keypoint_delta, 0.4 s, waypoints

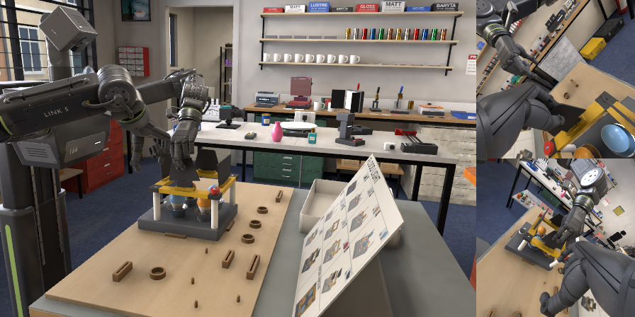R -192 227 772, 0 100 0, 48 0 88, 41, tips 12 3 98, 12 76 98, 5 36 62, -8 34 55, -18 33 50. L -142 264 908, 9 99 -6, 27 3 96, 0, tips 13 -33 105, 20 -44 106, 6 -45 105, -8 -36 48, -18 -35 43. Base. Camera 476, 1 26 97, 100 -3 0

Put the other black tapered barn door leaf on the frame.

R500500500498500496502500504t501500500i500500500m500500500r500501499l500500499 L510504497484501504484501504t500490496i499505498m500504498r500500499l500500500 B500500500
